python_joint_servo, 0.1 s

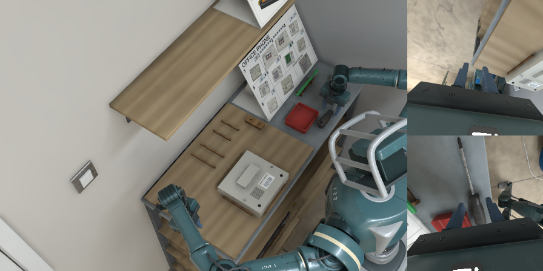R joints 111 91 -119 112 89 -81 -68, 352 -443 41, 2 5 -100, -100 2 -1, 48. L joints 103 52 -101 78 -70 107 37, 462 336 148, -33 -6 -94, 16 -99 0, 30. Torso joints 366. Base. Camera -26 770 1639, 38 -42 -82, -81 -59 -8
right.servo_j([1.938, 1.594, -2.070, 1.948, 1.555, -1.420, -1.193])
right.gripper.move(0.048)
left.servo_j([1.799, 0.905, -1.758, 1.366, -1.222, 1.872, 0.645])
left.gripper.move(0.030)
torso.move(0.366)
base.move(0.000, 0.000, 0.000)

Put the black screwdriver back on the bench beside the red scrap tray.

right.servo_j([2.000, 1.600, -1.952, 1.953, 1.618, -1.590, -1.191])
